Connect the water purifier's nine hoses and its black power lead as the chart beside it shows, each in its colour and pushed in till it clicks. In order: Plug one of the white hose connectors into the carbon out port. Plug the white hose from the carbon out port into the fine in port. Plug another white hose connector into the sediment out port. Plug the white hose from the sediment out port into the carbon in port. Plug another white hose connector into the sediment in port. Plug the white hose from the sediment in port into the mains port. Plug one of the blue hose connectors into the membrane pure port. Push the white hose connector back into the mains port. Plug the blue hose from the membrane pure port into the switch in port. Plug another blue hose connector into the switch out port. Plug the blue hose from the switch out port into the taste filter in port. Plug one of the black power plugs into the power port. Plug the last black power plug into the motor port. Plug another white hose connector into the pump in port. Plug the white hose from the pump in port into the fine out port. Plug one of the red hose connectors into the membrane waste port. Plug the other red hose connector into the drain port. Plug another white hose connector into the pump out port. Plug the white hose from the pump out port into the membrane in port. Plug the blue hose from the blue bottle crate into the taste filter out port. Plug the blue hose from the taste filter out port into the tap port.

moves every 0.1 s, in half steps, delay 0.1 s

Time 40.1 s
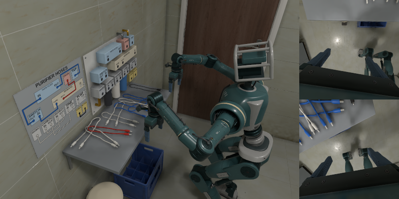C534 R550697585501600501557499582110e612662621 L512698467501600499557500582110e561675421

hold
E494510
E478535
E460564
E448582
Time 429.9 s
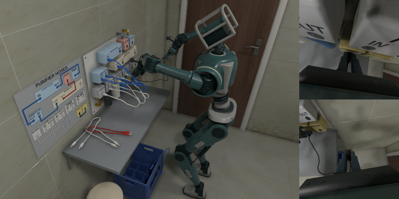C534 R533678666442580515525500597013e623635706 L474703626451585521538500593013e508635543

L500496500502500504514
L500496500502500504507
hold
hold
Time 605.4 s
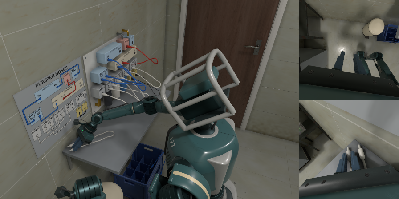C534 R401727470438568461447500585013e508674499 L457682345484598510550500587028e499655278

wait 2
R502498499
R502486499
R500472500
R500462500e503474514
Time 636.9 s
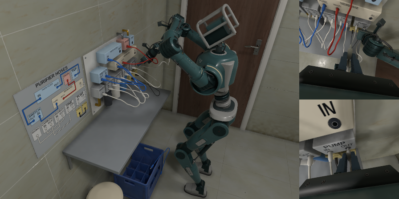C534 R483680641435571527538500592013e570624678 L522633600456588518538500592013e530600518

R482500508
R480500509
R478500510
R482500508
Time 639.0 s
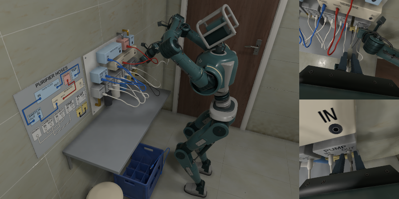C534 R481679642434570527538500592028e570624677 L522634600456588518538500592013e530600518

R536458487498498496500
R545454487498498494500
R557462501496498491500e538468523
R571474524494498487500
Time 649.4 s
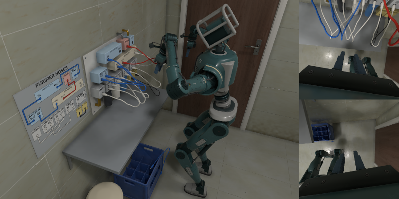C534 R581679687482598504525500597028e657653709 L517651546473595515549500587028e537632473

L504578424494502492500
L503578427494502492500
L502578429495502493500
L503572436495502493500
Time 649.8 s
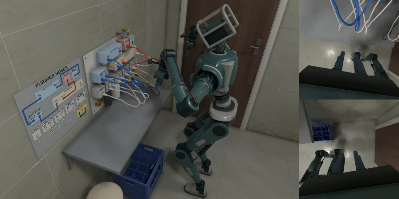C534 R581679687482598504525500597028e657653709 L518670528480597512551500586028e553652460

L503564442496502495500e557558482
L502550454496502495500
L503536466
L501520482
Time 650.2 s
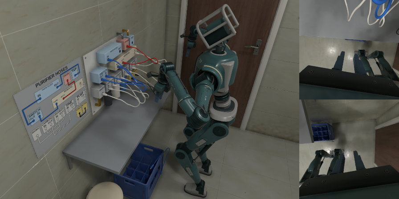C534 R581679687482598505525500597028e657653709 L519681518483598511552500585028e564662456

hold
L500500500
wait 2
B498503500
B494507500
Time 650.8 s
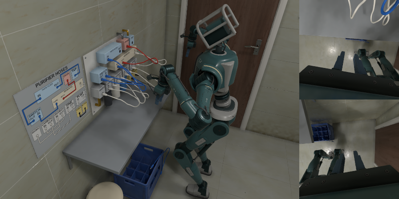C534 R581680687482598505525500597028e657653708 L519682517483598510552500585028e565663456

B489512500
B485517500
B482522500
B479527500
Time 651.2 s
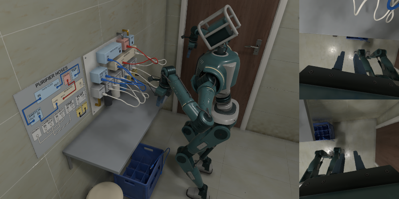C534 R583680681482598504525500597028e658653703 L521682511483598510552500585028e567663450

B475530500
B472533500
B471535500
B470536500
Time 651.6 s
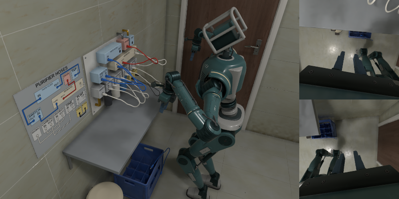C534 R589680663482598505525500597028e665653682 L526682493483598510552500585028e573663430

B469537500
B469537500
B469537500
B471535500
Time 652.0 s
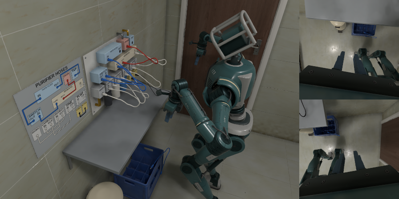C534 R595679643482598505525500597028e671653662 L532682473483598510552500585028e579663410

B472533500
B475530500
B477527500
B481523500
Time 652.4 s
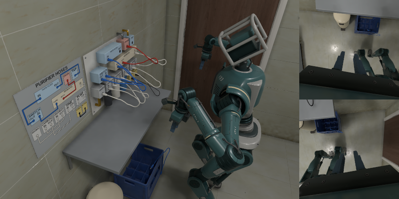C534 R599679627482598505525500597028e675653649 L537682458483598510552500585028e583663397

B484519500
B488514500
B493509500
hold
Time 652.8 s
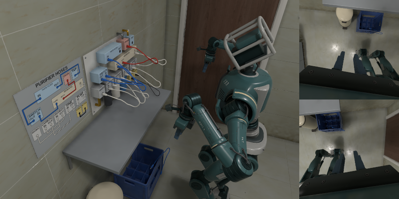C534 R603679617482598505525500597028e678653639 L540682447483598511552500585028e586663386

hold
hold
hold
hold
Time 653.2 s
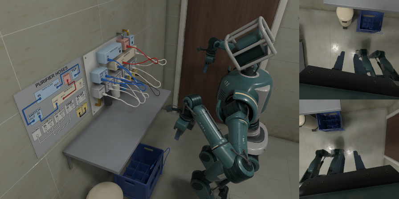C534 R603680616482598505525500597028e678653638 L540682446483598510552500585028e586663385

hold
hold
R500502500 L500502500
R500506500e500506500 L500506500e500506500
R500516500e500516500 L500516500e500516500
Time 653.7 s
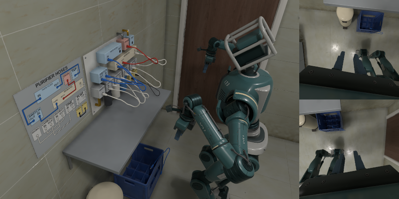C534 R603680616482598505525500597028e678653638 L540682446483598510552500585028e586663385

R500524500e500526500 L500524500e500526500
R500530500e500532500 L500532500e500532500
R500538500e500538500 L500538500e500538500
R500546500e502542499 L500546500e502542499
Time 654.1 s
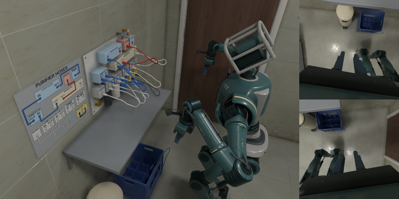C534 R603686616482598505525500597028e678658638 L540688446483598510552500585028e586668385

R500554500e504546498 L500552500e506544499
R500548500e502544499 L500548500e504542498
R500542500e500542500 L500544500e500544500
R500540500e500542500 L500540500e498544501
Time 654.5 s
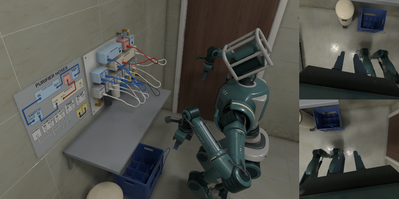C534 R603697616482598505525500597028e679670638 L540699446483598510552500585028e587680385

R500542500e500542500 L500540500e500542500
R500542500e500542500 L500542500e502540499
R500540500e500540500 L500540500e500540500
R500538500e500540500 L500538500e498540501
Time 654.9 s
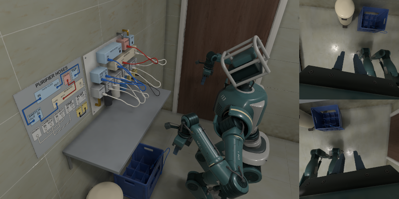C534 R603705616482598505525500597028e679676638 L540707446483598510552500585028e587686385

R500540500e500540500 L500540500e500540500
R500542500e500540500 L500542500e500540500
R500540500e500540500 L500540500e500540500
R500538500e500540500 L500538500e498540501
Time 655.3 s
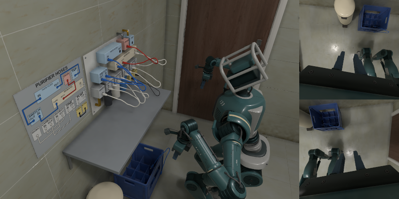C534 R603714616482598505525500597028e679685638 L540716446483598510552500585028e587695385

R500538500e500540500 L500538500e498540501
R500542500e500540500 L500542500e500540500
R500542500e500542500 L500542500e500540500
R500542500e500544500 L500542500e500542500
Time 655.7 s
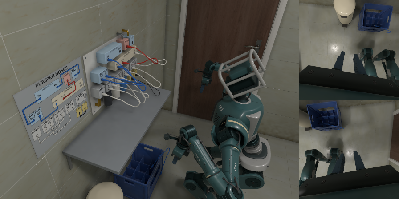C534 R603724616482598505525500597028e679696638 L540726446483598510552500585028e587706385

R500542500e500544500 L500542500e500544500
R500542500e500542500 L500544500e500544500
R500542500e500542500 L500542500e500542500
R500542500e500542500 L500542500e500542500
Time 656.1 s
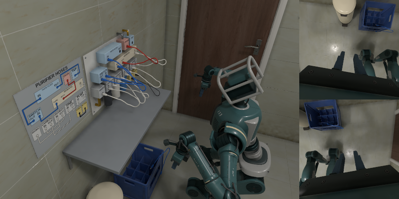C534 R603733616482598505525500597028e679705638 L540735446483598510552500585028e587715385

R500540500e500542500 L500540500e498542501
R500540500e500542500 L500540500e500542500
R500544500e500542500 L500542500e500542500
R500542500e500540500 L500540500e500542500
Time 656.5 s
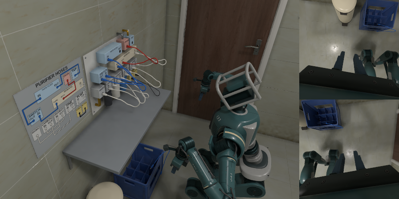C534 R603742616482598505525500597028e679714638 L540744446483598510552500585028e587724385

R500538500e500540500 L500538500e500540500
R500538500e500540500 L500538500e500538500
R500536500e500538500 L500538500e500538500
R500530500e498534501 L500530500e496536502
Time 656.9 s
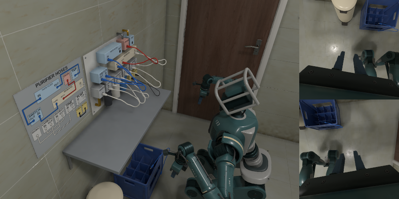C534 R603749616482598505525500597028e679721638 L540751446483598510552500585028e587731385

R500522500e496528502 L500522500e494530501
R500512500e498518501 L500512500e496516500
hold
R500502500 L500502500
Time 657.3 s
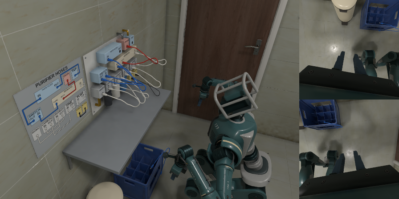C534 R603753616482598505525500597028e678727638 L540755446483598510552500585028e586737385

hold
hold
hold
R493518499502494499517
R486538497504488498500
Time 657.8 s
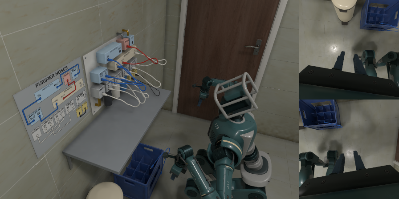C534 R603753616481598505524500597028e678727638 L540755446483598510552500585028e586737385

R479558496506482498500
R474570496506478498500
R468584496507474497500
R463594494510470498500
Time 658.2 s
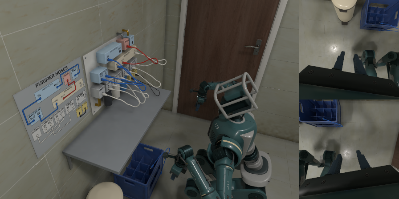C534 R598764615483598506513496599045e676726639 L540755446483598510552500585028e586737385

R462600492510470498500
R463600494510470498500
R459598496511468500500
R456596495509468501500e429490511
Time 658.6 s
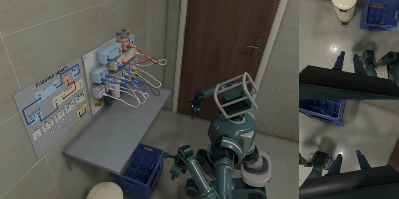C534 R589788614483598510488488598045e663724642 L540755446483598510552500585028e586737385

R456594493509470501500e423502509
R455592491510470502500e422518505
R454594489510470502500
R450590489510470502500
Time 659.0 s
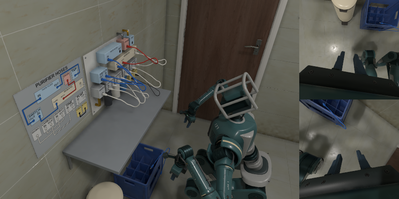C534 R580808612480597513466481592045e646726643 L540755446483598510552500585028e586736385

R449590487510470502500
R446586486511470504500
R444584485511470504500
R441582484508472503500e435554476
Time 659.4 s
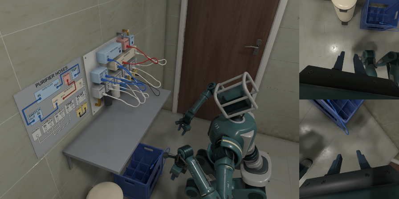C534 R570825609477596515449475582045e632732641 L540755446483598510552500585028e587736385

R440580482508472503500
R442578481509472505500
R448574485507476506500
R457570492504484505500
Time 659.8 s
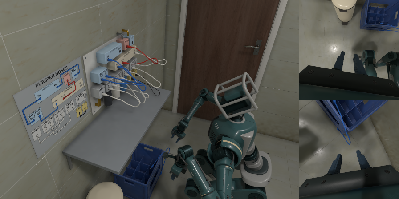C534 R558843605471594516434468568045e618744634 L540755446483598510552500585028e586737385

R470554500503490503500
R480538504
R489522505
R494512502
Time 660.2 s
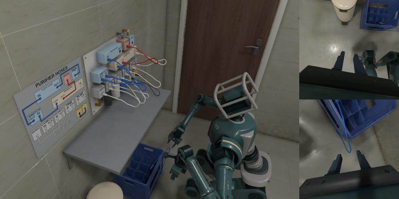C534 R551855604468594516429466561045e612752628 L540755446483598510552500585028e586737385

hold
hold
hold
R495512504
